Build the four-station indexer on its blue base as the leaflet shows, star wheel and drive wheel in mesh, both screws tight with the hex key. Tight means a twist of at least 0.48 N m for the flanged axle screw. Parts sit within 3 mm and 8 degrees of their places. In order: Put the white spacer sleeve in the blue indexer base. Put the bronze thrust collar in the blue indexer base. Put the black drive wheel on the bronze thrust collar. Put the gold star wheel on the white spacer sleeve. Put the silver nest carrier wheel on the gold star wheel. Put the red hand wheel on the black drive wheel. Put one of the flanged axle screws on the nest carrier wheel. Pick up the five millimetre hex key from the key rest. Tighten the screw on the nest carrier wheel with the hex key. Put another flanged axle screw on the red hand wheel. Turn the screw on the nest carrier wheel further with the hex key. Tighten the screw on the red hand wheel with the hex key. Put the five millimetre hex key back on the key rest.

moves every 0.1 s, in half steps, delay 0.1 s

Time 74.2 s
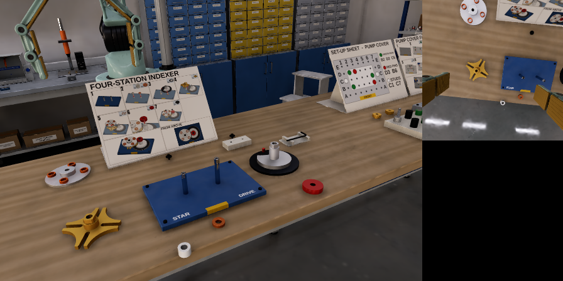C525 R434531414500600500591500541176e414390516

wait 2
R500498500e500508504
Re498516508
Re498524512
Re498526512
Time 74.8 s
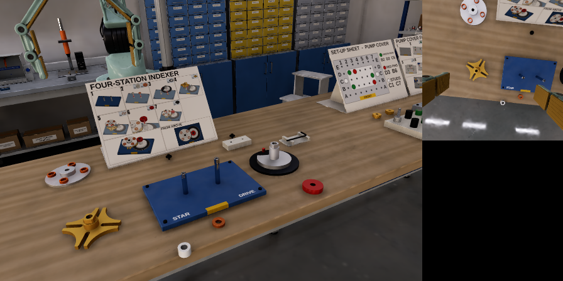C525 R434530414500600500591500541176e414392517

Re498530512
Re498530512
Re498528510
R500502500e498520506
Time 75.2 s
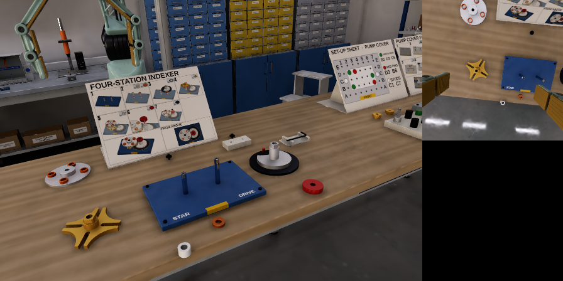C525 R434530414500600500591500541176e414397519

Re500514502
hold
hold
hold
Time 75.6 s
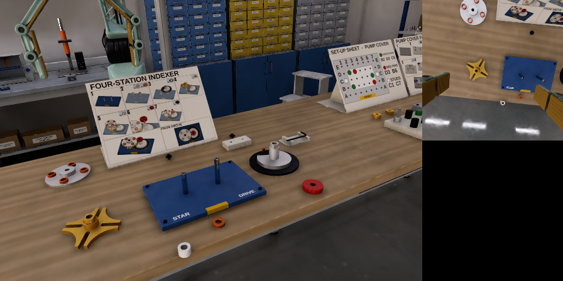C525 R434530414500600500591500541176e413400521

hold
R508512494
R516526486500500500460
R530550472500500500460
R539568461500500500460
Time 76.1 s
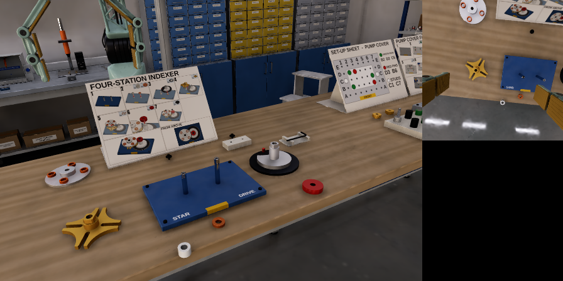C525 R436533412500600500591500541176e414401518

R547582455
R551588451498500500460
R551588451496500498460
R551588451496500498460
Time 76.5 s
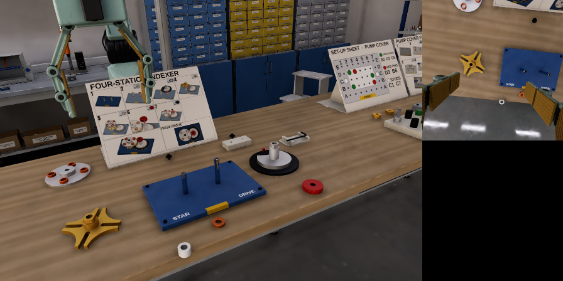C525 R445548404499600502591500541136e421411505

R549590451496500498460
R553588451496500498460
R553588449496500498463
R551588449
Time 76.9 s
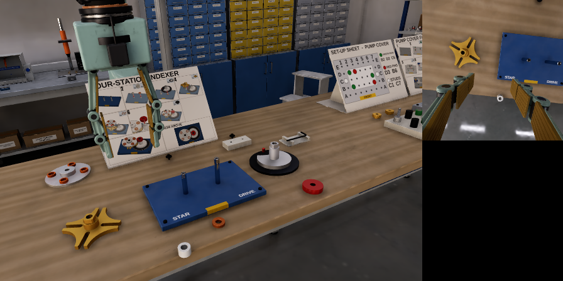C525 R456567394499600502591500541078e428424491

R551588449
R551588451
R551588451
R551588451
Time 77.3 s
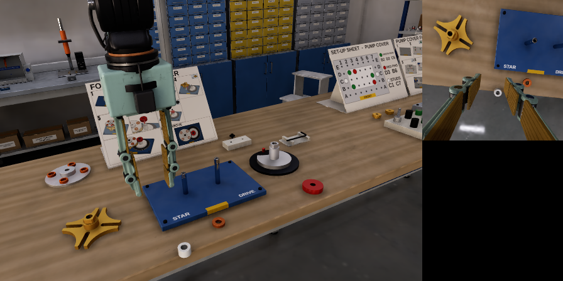C525 R466585384499600502591500541056e436440479

R549586451
R545576457
R536558467
R524538478
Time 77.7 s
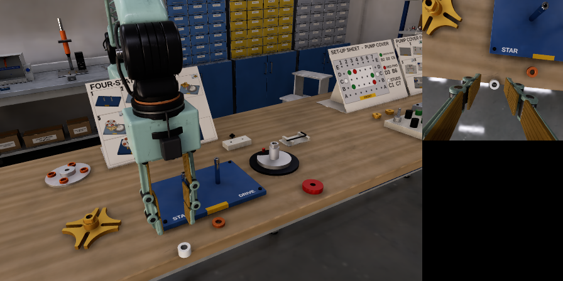C525 R476602375499600502591500541056e444457469

R510516488
hold
hold
hold
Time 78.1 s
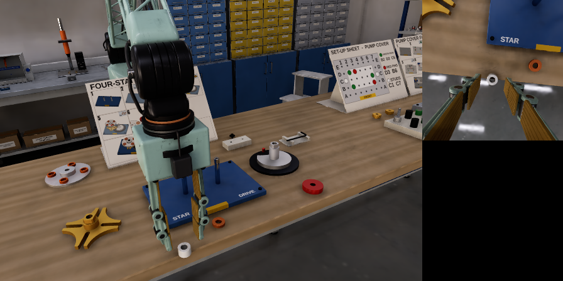C525 R479608372499600501591500541056e446462466

hold
R500504498
R500510498
R500518500
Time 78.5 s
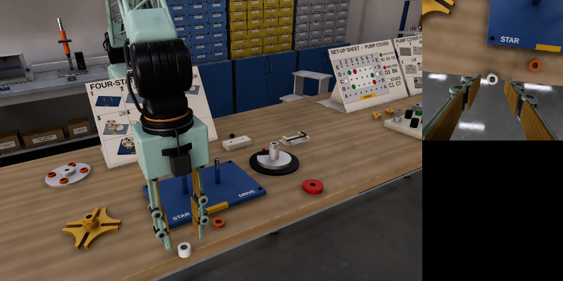C525 R479607372500600500591500541056e445462467

R500520500
R500522500
R500522500
R498520500
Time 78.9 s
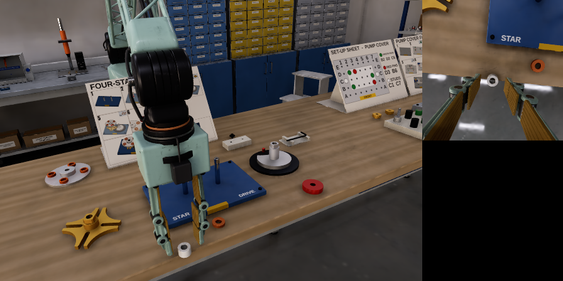C525 R479611371500600500591500541056e446464466

R500518500
R500516500
R500510500
R500504500
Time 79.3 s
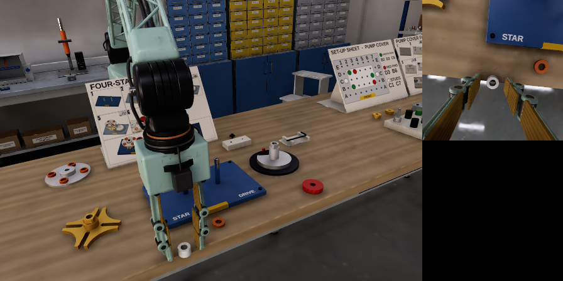C525 R479615371500600500591500541056e446466465

hold
R500502500500500500460
hold
hold
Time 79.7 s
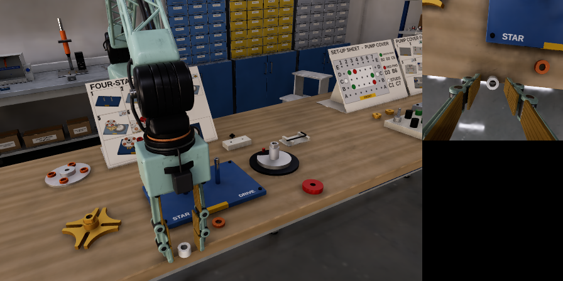C525 R479616372500600500591500541056e446466464

hold
hold
hold
hold
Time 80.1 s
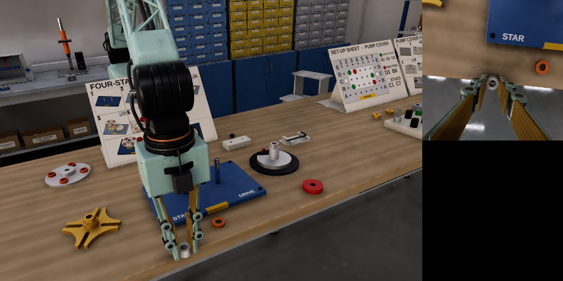C525 R479616371500600500591500541027e446466464

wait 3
R500488502
R500476508
R498460526
R497450546
R497440570
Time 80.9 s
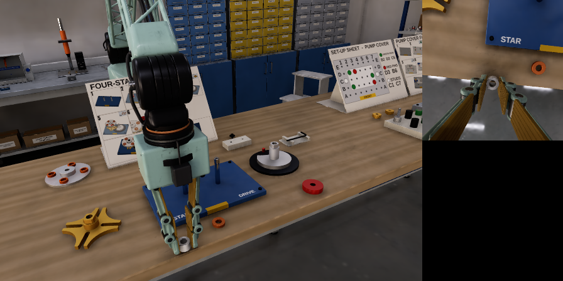C525 R479612374500600500591500541027e446462467

R495438586
R495442596
R495442596
R495446596
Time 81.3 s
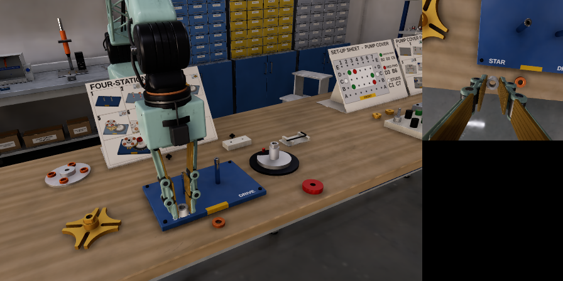C525 R478600390501600497591500540026e444443479

R493454596
R495472598
R495490594
R497506576
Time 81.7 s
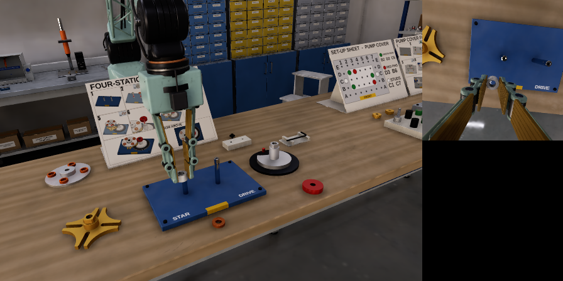C525 R477591410501600498591500540027e442427493

R497514554
R498516528
R500512510
hold
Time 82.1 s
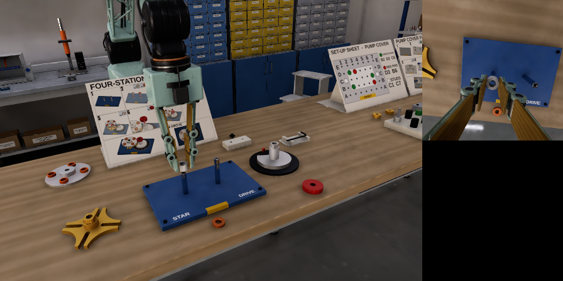C525 R476593422500600499591500540026e443423498

hold
hold
hold
R500504500
R500506500
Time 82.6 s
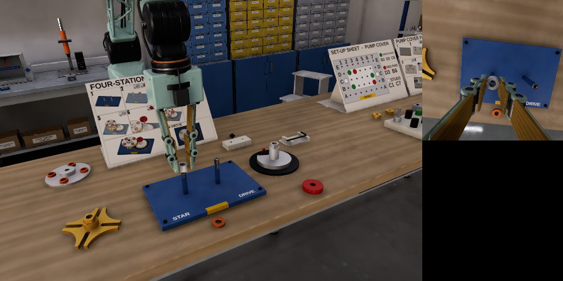C525 R476593422500600500591500541026e443424497

R500508500500496500500
R500508500500492500500
R500510500500484500500
R500512500500476500500
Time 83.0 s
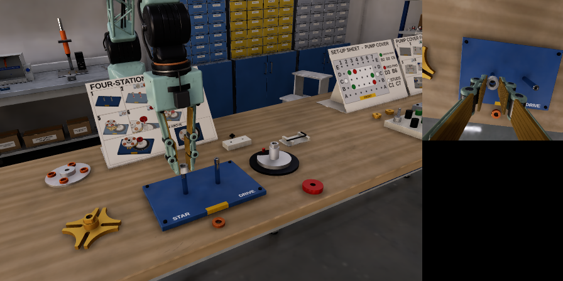C525 R476595422500600500590500543026e443425496

R500510500500470500500
R500508500500470500500
R500506500500476500500
R500502500500484500500
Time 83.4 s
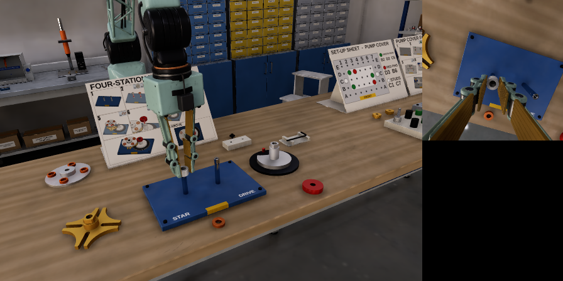C525 R476597422500600500580500560026e444426495

R500500500500492500500
hold
hold
hold
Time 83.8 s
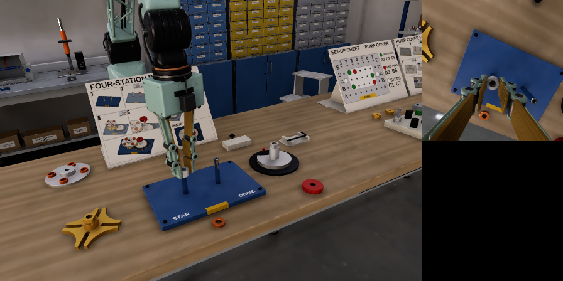C525 R476597422500600500576500566026e444426495

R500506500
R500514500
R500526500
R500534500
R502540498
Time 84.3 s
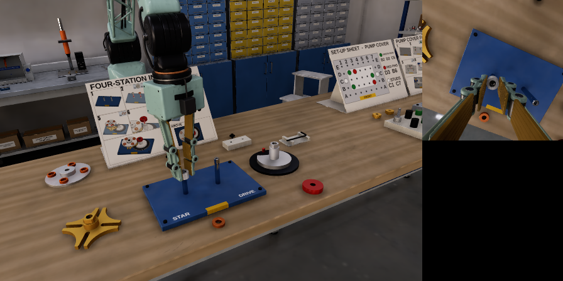C525 R476600422500600500576500565026e444427494

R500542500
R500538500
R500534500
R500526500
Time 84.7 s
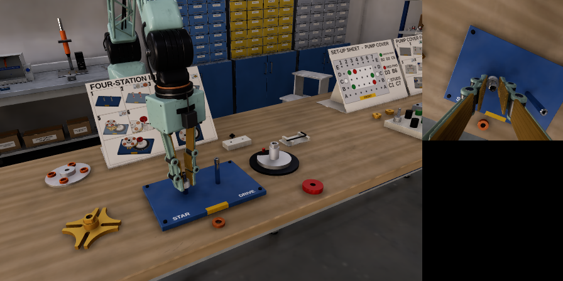C525 R476608422500600501576500566026e446432490

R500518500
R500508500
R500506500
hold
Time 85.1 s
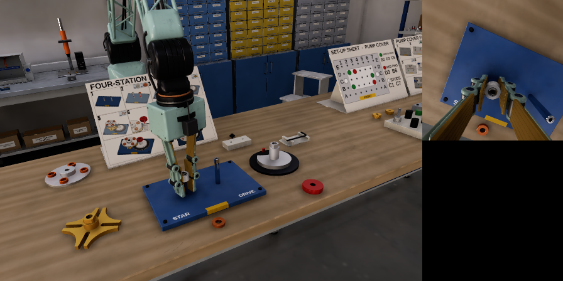C525 R476612422500600500576500565024e447435488

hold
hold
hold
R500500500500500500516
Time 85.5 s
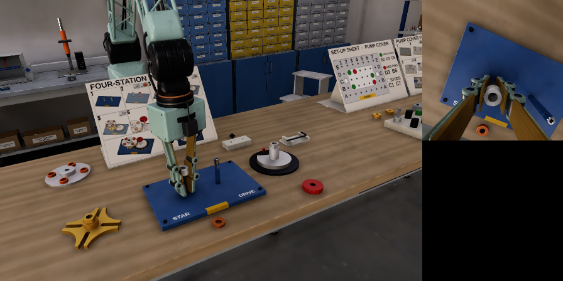C525 R476613422500600500576500565021e447435488

hold
hold
hold
hold
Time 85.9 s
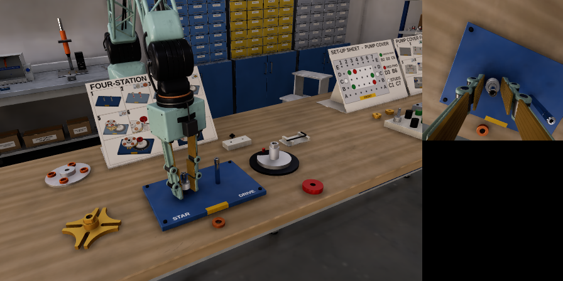C525 R476613422500600500576500565040e447435488

R502494498
R506486494500500500520
R516476480
R529472464
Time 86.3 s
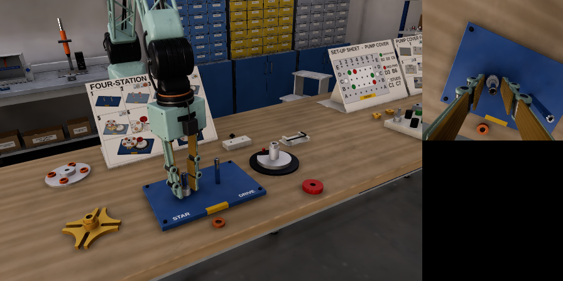C525 R477611421500600500576500565040e447434488

R543472445
R553476431
R557486425
R557496425
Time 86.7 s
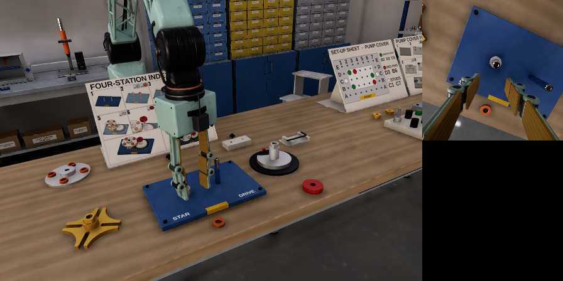C525 R485605411500600501576500566060e450437487

R553512431
R547524441
R533530457
R522524472
